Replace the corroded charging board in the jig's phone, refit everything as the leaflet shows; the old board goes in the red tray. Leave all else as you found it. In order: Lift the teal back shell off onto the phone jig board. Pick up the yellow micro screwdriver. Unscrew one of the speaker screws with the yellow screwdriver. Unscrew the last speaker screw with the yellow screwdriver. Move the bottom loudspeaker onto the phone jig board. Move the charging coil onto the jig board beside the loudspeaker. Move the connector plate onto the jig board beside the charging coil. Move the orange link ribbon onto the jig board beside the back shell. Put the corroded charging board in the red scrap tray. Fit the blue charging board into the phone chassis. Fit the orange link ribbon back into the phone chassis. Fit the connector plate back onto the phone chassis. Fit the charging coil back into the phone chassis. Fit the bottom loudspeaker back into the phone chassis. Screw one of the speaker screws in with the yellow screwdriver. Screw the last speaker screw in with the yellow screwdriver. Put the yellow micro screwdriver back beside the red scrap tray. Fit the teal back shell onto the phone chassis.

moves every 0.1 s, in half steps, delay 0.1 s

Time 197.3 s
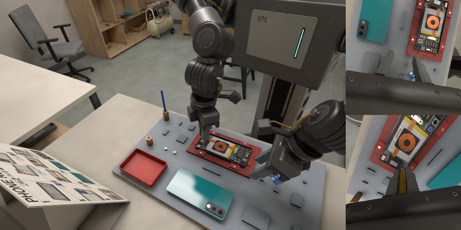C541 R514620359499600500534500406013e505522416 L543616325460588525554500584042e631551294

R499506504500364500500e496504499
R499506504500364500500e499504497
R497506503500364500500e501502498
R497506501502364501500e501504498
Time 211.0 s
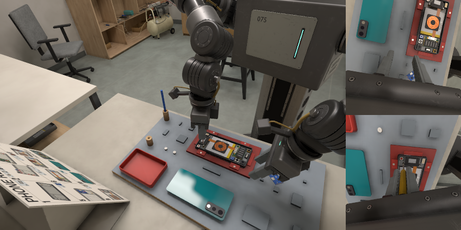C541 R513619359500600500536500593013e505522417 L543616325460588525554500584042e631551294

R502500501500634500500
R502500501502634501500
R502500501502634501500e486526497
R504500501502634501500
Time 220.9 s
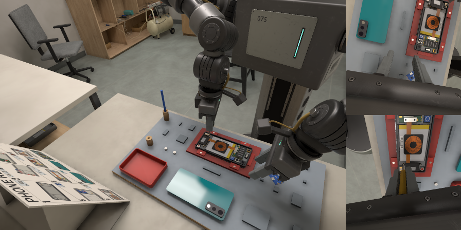C541 R520620368500600500476500403013e499523420 L543616325460588525554500584042e631551294

R499506504500364500500
R499506504500364500500e525476500
R499506502500364500500
R497506501500364500500e517486500
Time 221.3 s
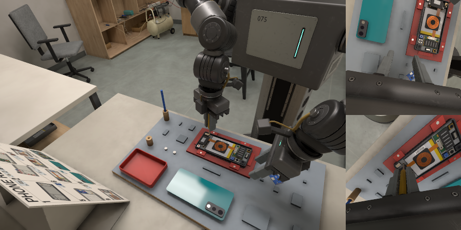C541 R520620368500600500560500420013e503518421 L543616325460588525554500584042e631551294

R497506501500364500500
R497506501500364500500e498502499
R497506501498364499500
R497506501498364499500e492506499
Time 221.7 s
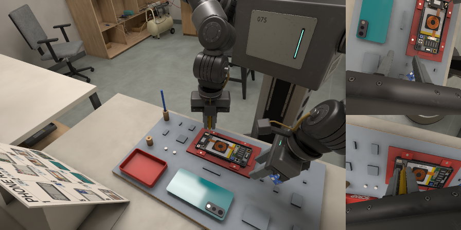C541 R520620369500600500600500496013e506515421 L543616325460588525554500584042e631551294

R498506499501366498500e494506498
R498506499500364500500e497506497
R499506497500364500500e497508497
R499506497500364500500
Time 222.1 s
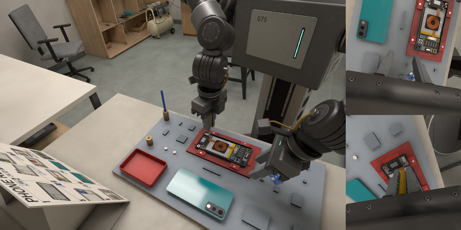C541 R520620369500600500566500576013e506515421 L543616325460588525554500584042e631551294

R501506498500364500500e499506497
R501506498500364500500
R501502498500392500500
R500496500501438498500
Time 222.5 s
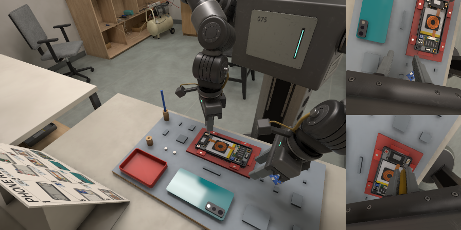C541 R519620368499600500482500598013e506515421 L543616325460588525554500584042e631551294

R500494500501504498500
R499494502500570500500
R499496502500614500500
R499500504502632501500
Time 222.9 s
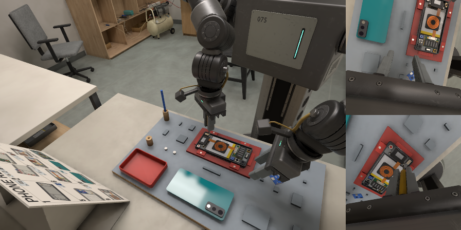C541 R520619368500600500474500597013e506515421 L543616325460588525554500584042e631551294

R499500502502632501500
R501500503502634501500
R501498503499634502500
R501500503499634502500e480522502
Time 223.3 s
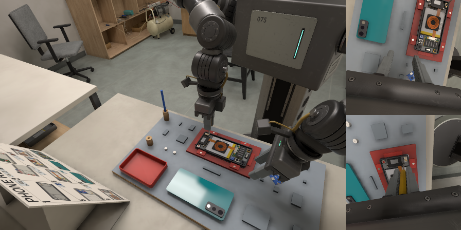C541 R520619368500600500558499581013e501520421 L543616325460588525554500584042e631551294

R501500503500634500500
R502500501500634500500
R504500499500634500500
R504500499502634501500e491518495
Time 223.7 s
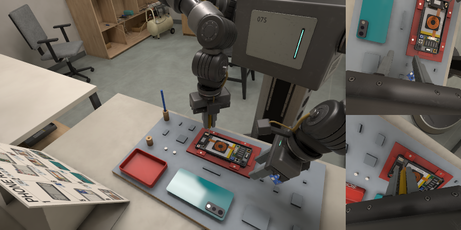C541 R520619369500600500600500506013e497525422 L543616325460588525554500584042e631551294

R503500499500634500500
R503500499500634500500e492516497
R502502501500634500500
R501500498502634501500e499510496
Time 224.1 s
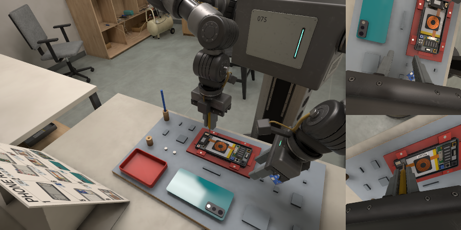C541 R520619369500600500568500427013e495529421 L543616325460588525554500584042e631551294

R501500498502634501500e501504496
R501498498500634500500e505494498
R501500498500634500500e500500500
R498500499500634500500e500502500
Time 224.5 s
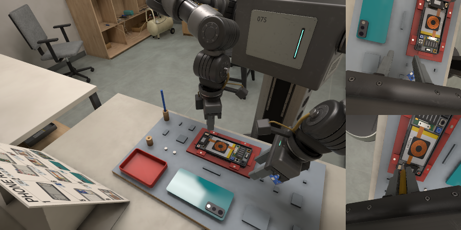C541 R521619368500600500486500401013e494530420 L543616325460588525554500584042e631551294

R498500499501634498500e500502500
R498500499500634500500e500500500
R498498499500634500500e499496502
R498500499500634500500
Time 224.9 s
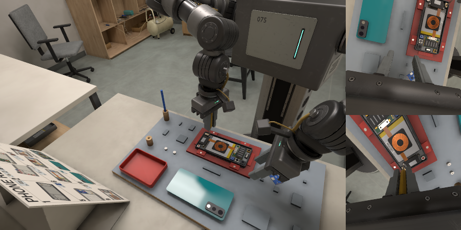C541 R520619368500600500414500449013e494530420 L543616325460588525554500584042e631551294

R498500499500608500500
R498500499501560498500
R498500499500520500500
hold
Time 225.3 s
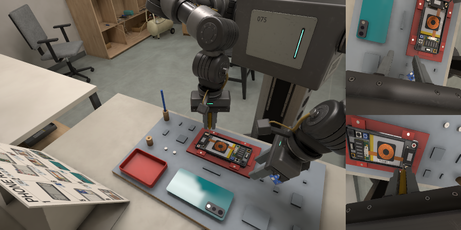C541 R520619368500600500401500516013e493532420 L543616325460588525554500584042e631551294

R502500501
R502498501500500500500
hold
R499500502
R499504502
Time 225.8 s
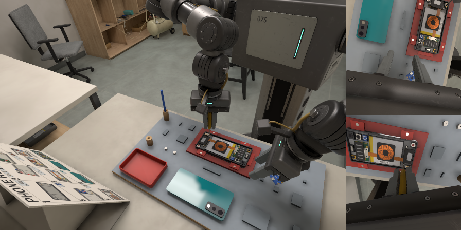C541 R520619368500600500402500518013e493532420 L543616325460588525554500584042e631551294

R500506500
R500508500500502500500
R500508500500494500500e505496498
R502506501500452500500
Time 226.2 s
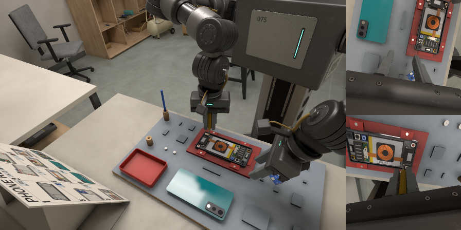C541 R520620368500600500402500518013e493533420 L543616325460588525554500584042e631551294

R502506501500404500500
R504504501500374500500
R503504503500364500500e515474501
R503506503500364500500
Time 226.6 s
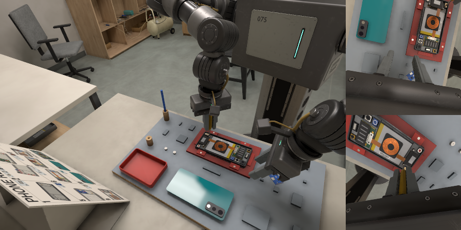C541 R520620368500600500405500468013e495530420 L543616325460588525554500584042e631551294

R501506503500364500500
R501506503500364500500e519474500
R501506504500364500500
R501506504500366500500
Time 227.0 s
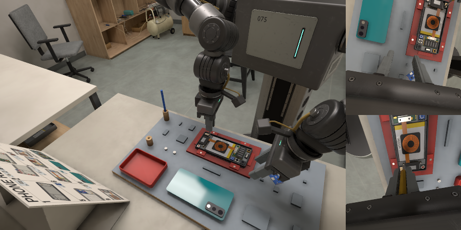C541 R520620368500600500465500406013e498525420 L543616325460588525554500584042e631551294

R499506504500366500500e523474500
R499506504502364501500
R499506504500364500500
R499506504500364500500
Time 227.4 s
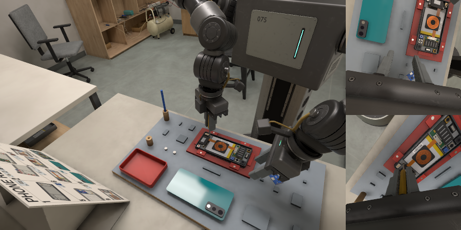C541 R520620368500600500550500414013e502519421 L543616325460588525554500584042e631551294

R497506501501364498500
R497506501501364498500e514490496
R497506501500362500500e501500498
R497506501500364500500
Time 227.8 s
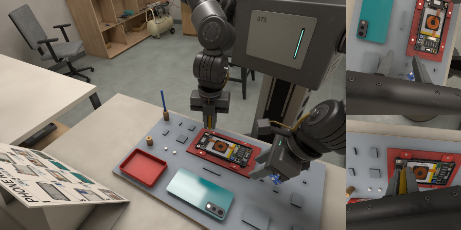C541 R520620369500600500599500485013e506515421 L543616325460588525554500584042e631551294

R498506499500364500500e496506499
R498506499501364498500
R498506499501364498500e496506499
R498506499500364500500e494508498
